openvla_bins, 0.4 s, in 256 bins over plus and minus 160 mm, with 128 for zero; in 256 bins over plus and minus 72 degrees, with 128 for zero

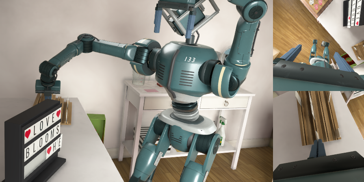R -433 46 1506, -19 69 70, 97 4 24, 2. L 117 -194 1011, -11 95 28, -79 -25 56, 110. Base. Camera 637, 11 -95 -28

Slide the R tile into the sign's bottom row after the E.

160 146 87 116 80 95 0 128 128 128 128 128 128 255 128 128 128
